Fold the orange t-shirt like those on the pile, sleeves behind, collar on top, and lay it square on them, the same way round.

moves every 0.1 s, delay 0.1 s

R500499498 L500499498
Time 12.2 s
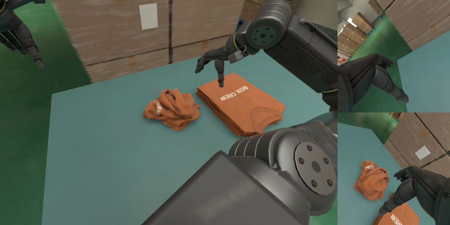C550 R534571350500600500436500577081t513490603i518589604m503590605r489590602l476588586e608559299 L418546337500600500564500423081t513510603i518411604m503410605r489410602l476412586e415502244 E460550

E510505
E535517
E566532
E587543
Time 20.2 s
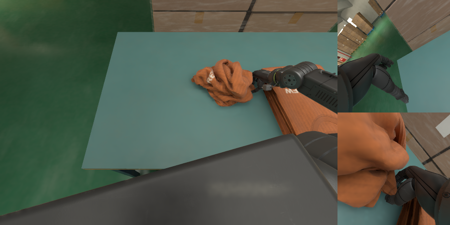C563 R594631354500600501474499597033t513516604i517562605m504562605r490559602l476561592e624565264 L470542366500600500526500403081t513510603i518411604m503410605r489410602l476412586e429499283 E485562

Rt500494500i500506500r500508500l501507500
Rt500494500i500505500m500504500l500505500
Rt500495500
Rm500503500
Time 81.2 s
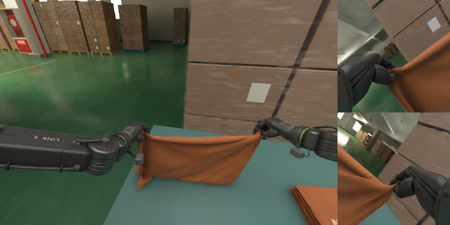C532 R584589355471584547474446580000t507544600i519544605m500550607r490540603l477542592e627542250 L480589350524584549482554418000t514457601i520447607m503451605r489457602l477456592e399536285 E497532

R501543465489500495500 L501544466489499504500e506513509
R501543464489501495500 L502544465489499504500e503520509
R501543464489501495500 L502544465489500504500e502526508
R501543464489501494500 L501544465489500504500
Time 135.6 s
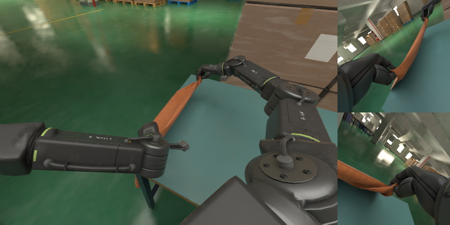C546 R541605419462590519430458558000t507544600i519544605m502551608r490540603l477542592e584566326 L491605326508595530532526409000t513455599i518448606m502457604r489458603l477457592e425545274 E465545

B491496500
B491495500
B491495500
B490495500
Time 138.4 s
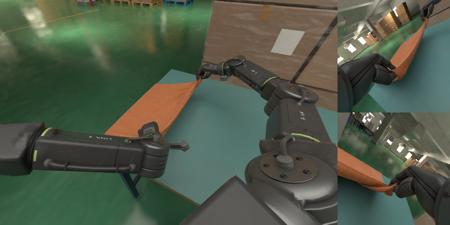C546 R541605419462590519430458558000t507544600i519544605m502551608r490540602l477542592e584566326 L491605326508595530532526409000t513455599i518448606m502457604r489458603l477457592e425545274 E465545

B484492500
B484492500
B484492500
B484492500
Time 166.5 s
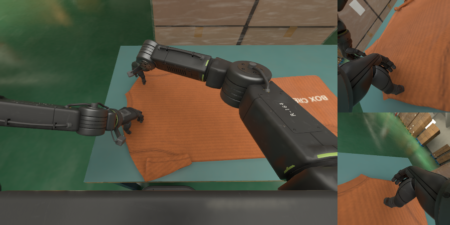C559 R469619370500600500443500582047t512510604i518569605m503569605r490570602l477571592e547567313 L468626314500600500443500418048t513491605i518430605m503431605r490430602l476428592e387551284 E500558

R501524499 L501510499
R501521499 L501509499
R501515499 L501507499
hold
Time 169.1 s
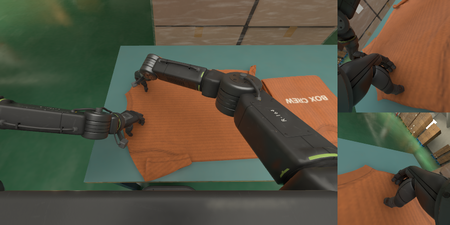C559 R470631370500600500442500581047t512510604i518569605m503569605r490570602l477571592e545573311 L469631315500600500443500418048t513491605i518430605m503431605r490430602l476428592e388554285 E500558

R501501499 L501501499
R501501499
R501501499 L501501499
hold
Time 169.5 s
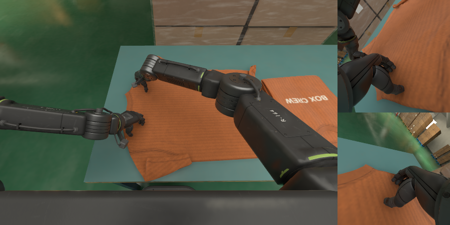C559 R469631370500600500442500581047t512510604i518569605m503569605r490570602l477571592e545573311 L469631315500600500443500418048t513491605i518430605m503431605r490430602l476428592e388555285 E500558

L501501500
R499501498 L498501499
R494501497t501499500 L494501497
R490501495 L490500496m500499500
R487500495t501499501m500501501 L487500495
R487500495 L486501495
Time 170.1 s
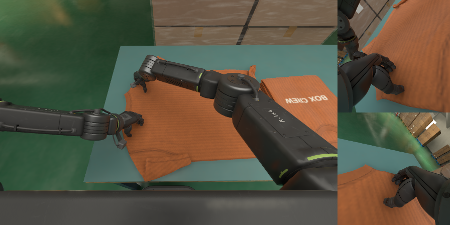C559 R468631370500600500442500581048t512509604i518569605m503569605r490570602l477571592e543573310 L467631314500600500443500418048t513491605i518430605m504430605r490430602l476428592e386555283 E500558

R488501495 L487501495
R488501494t501501500i500501501 L487501496
R488501494i500499500m500500501r500498500l500498500 L488501495t499500499
R487501494t500505500i500496500m500498500r500494500l500494500 L487501495i499501500
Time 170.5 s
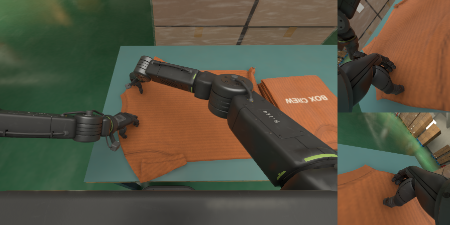C559 R463631369500600500442500581049t512508605i518570605m503569605r490570602l477571592e540573310 L462632313500600500443500418048t513491605i518430605m504430605r490430602l476428592e383554278 E500558

R486501494t500510499i500493499m500497499r500494500 L487501495m499501500
R487501495m500497499r500495500l500495500 L487501495
R487500495t501506499i500495500m500497500r500495500l500495500 L487501495
R488500495t501502500m500497501r500495500l500495500 L487501495
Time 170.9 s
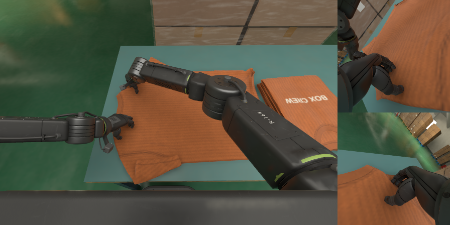C559 R459631367500600500442500581037t512516604i517564605m503566604r490564602l476565592e535573309 L458632312500600500443501418048t512490604i517430605m503430605r490430602l476428592e380554273 E500558

R487500495m500497500r500495500l500495500 L487501495t500501501
R487500495i500499500m500498500r500496500 L487501495m501501501
R487500495i500499500m500498500r500497500l500497500 L487501495
R488500495r500498500 L487501495i501501500
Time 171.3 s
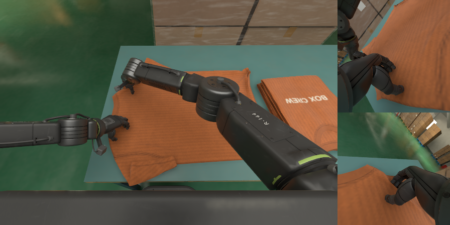C559 R454631366500600500442500581032t513517604i517561605m503562605r490558602l476559592e531573307 L453632310500600500443501418048t513491604i517430605m503430605r490430602l476428592e377553267 E500558

R487500494r500498500 L487501495m500501500
R490500496l501499500 L490501496
hold
Rm500499500r500499500l500499500 L498501499
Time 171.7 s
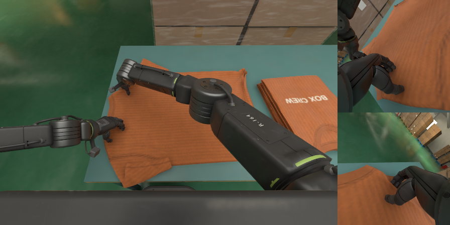C559 R450631364500600500442500581031t513517604i517560605m503561605r490555602l477558592e526573306 L449631309500600500443501418048t513491605i518431605m504430605r490430602l476428592e375553261 E500558

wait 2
Li500500501
hold
R501495499
R502485498 L500501499
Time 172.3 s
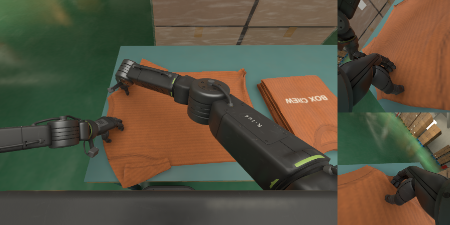C559 R449631365500600500442500581031t513517604i517560605m503560605r490555602l476557592e525573306 L449631309500600500443500418048t513491605i518431606m504431605r490430602l476428592e375552261 E500558

R503474498501501500500
R506464498t500499500i500503500m500503500r500507500l500508500 Li499500499
R512462498500503500500t500495500i500506500m500507500r500509500l500511500
R519465499500505500500t500491500i500510500m500510500r500514500l500514500 Lm499500500
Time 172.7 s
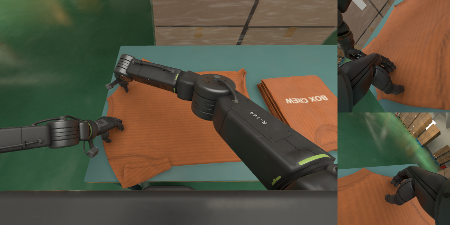C559 R450624364500600501443499582031t513517604i517561605m503560605r490556602l476558592e529570308 L449631309501600500443500418048t513491605i518431606m504431605r490430602l476428592e375552260 E500558

R526472499499507500500t500496500i500504500m500504500r500507500l501505499
R534476500499508500500t500495500i500505500m500505500r500507500l501505499e535489510
R543478501499508500500e541490510 Lt499501499
R551480502500508500500t500497500r500504500l500504500e547492508 Li501500500
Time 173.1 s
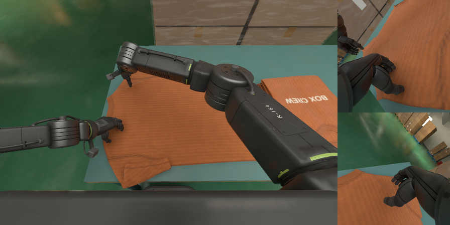C559 R458614364500600501449499586045t513511604i517568605m503568605r490568602l477570592e539566312 L449631309500600500443500418048t513491605i517431605m503431605r490430602l476428592e375552261 E500558

R557482502500508500500t500498500i500502500e551493505 Lm501499500
R561483502499508500500
R564486502499508500500t500498500m500501500r500501500l500501500
R567488502499508500500t500499500 Li500499500
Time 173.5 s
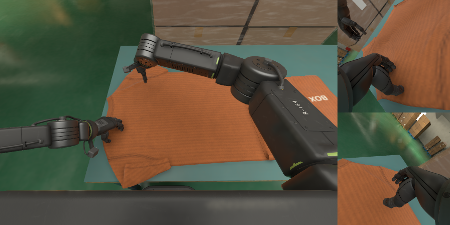C559 R476607365499600501457499590051t513508604i517571605m503571605r490572602l477574592e557564314 L448632309500600500443500418048t512492604i518431605m503430605r490430602l476428592e375552260 E500558

R568490503499508499500t500499500i500501500m500502500r500501500 Lt500500501m500500501
R568492503499508499500t500499500e551494488
R565494503499508499500i500501500r500501500e548492486
R563496503499509500500m500501501
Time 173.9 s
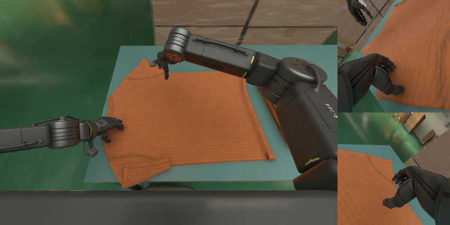C559 R498603366500600501466499594054t513506604i517572605m503573605r490573602l477575592e576563311 L448632309500600500443500418048t512491604i518430605m503430605r490430602l476428592e375552260 E500558

R560498503499509500500t500499500i500501500r500501500l500501500
R557499503499509500500 Li500501500
R555500503500509500500t500499500r500501500
R555500502500509499500
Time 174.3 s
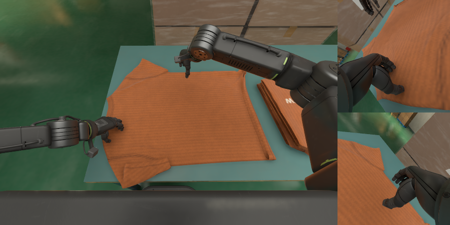C559 R519602367499600500476499597055t513506604i517573605m503574606r489573603l477576591e590561305 L448631309500600500443500418048t512491605i518430605m503431605r490430602l476428592e375552260 E500558

R555501502500510499500t500499500i500501500m500501500 Lm500499500
R555501503500510500500e528494480
R555502503500510500500r500501500l500501500e526494480
R555502503500509500500
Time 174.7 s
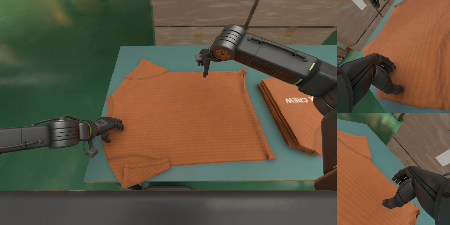C559 R538603369500600501487499599057t513505604i517574605m503574606r489574603l477576591e601561298 L448631309500600500443500418048t512491605i518431605m503430605r490430602l476428592e375552260 E500558

R554503503500509500500t500499500i500501500
R554505503500509500500
R555506503500510499500m500501500r500501500 Li500499500
R555507503500510499500 Lt501500499
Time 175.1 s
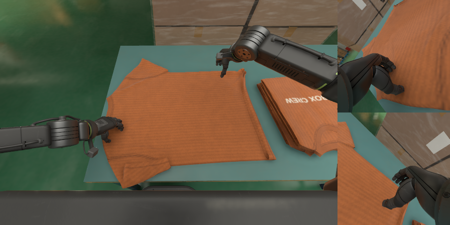C559 R557604370499600501498499600058t513504604i517575605m503574606r489575603l477576591e609559290 L448631309500600500443500418048t512491605i518431605m503430605r490430602l476428592e375552260 E500558

R555508503500510499500t500499500l500501500
R555510503500509500500
R551511503500509500500
R542510502500507500500l500501500 Lt500500501i500500501
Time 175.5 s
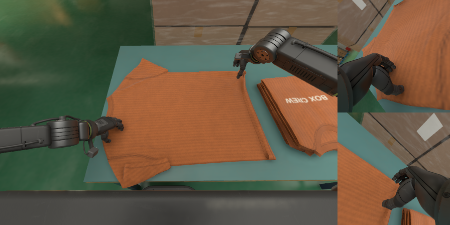C559 R576607372500600500510500600059t513504604i517575605m503575606r489575603l477576591e615560284 L448631309500600500443500418048t513491604i518430605m503430605r490430602l476428592e375552260 E500558

R530506501500505499500e505497493
R515503500
R506501500
Li499500500
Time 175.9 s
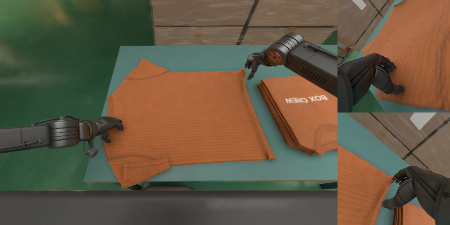C559 R588610372500600500517500599059t513503604i517575605m503575606r489575603l477577591e617559281 L448631309500600500443500418048t513491605i518430606m503430605r490430602l476428592e374552260 E500558

Lt500497499i500499499m500501500r500504500l500504500
Lt500492499i500502499m500502500r500505500
Lt500489499i500504500m500504500l500504500
Lt500493500r500504500l500503500
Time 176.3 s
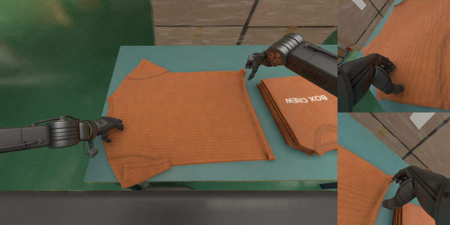C559 R588610372500600500517500599059t513503604i517575605m503575606r489575603l477577591e617559281 L448632309500600500443500418045t513488604i518430605m503431605r490433603l476432592e375552260 E500558

R498499499 Lt500497500i500503500m500504500r500504500l500504500
Li500503500m500504500r500505500l500505500
Lt500501500
Lr500503500
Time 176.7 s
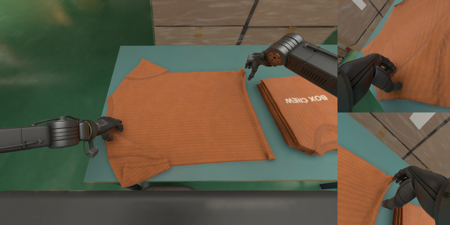C559 R588610372500600500517500599059t513503604i517575605m503575606r489575603l477577591e617559281 L448632309500600500443500418035t513482604i517434605m503434605r490438603l476436592e375552260 E500558

Lm500502500l501502500
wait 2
R498499503500497500500t500502500i500499500r500499500l500499500 Lr500501500
R497500507500493500500t500508500i500495500m500498499r500495500l500495501
R495502513501487501500t500502500i500497500m500498500r500499500l500498500
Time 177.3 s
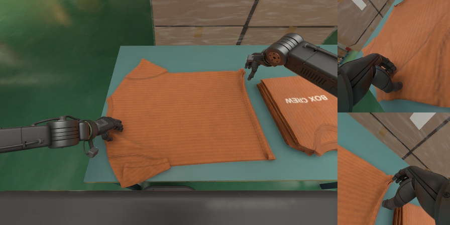C559 R588610373500600500516500599059t513504604i517575605m503575606r489575603l477576591e616559281 L448632309500600500443500418034t513482604i517435606m503436605r490441603l477439592e375552261 E500558

R494505516501483501500t500505500i500494500m500495500r500496500l500498499
R493508517501480500500t500504500i500495500m500495500r500495500l499500499
R494509517500480500500i500495500m500493500r500493500l499497499
R494511515501480500500t500504500i500495500l499497499
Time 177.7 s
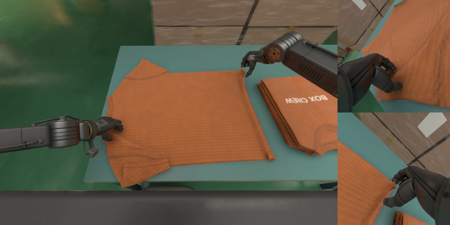C559 R586612378500600500498500600047t513510605i517568605m503571605r489570603l477570592e614561285 L448632309500600500443500418034t513482604i517435606m503436605r490442602l477439592e375552260 E500558

R495512513501480500500t500506500i500495500m500493500r500495500l500494500
R496513511501479500500t500509500i500495500r500494500l500495500
R497514509501479500500t500506500i500493500m500493500r500492500l500492500
R497515507501479500500t500509500i500495500l500495500
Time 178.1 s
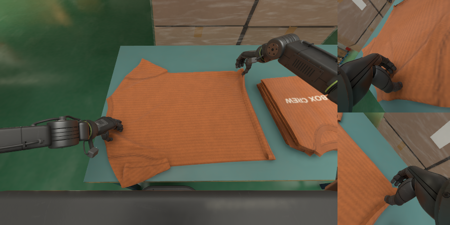C559 R584616383500600500473500596034t513516605i517562605m503563605r489563603l477565592e609563289 L448631309500600500443500418034t513483604i517435606m503436605r490442602l477439592e375552260 E500558

R498516505501481500500t500504500i500495500m500495500r500494500l500495500
R498520503501486500500t500504500i500495500m500495500r500494500l500495500 Lt500501501
R499523502t500504500i500495500m500495500l500495500
R499524501500497499500t500503500i500497500m500497500 Ll500501500
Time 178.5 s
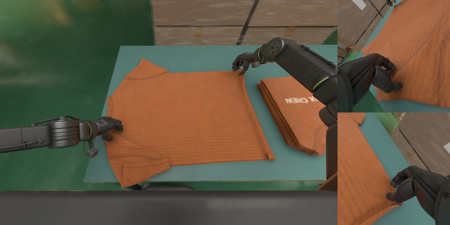C559 R583622385499600500452500588021t513523605i517556605m503557605r489555603l476558592e604567293 L448631309500600500443500418034t513483604i517435606m503436605r490442602l477439592e375552260 E500558

R502521500t501511497i500495499m500497499 Li500501500m500502500r499501500
R507514499t500502500i500499500m500498500 Lt500500499
R515506497t500507498i500497499m500498499 Ll500501500
R521501494t499496501i500501500m500499500 Li500501500
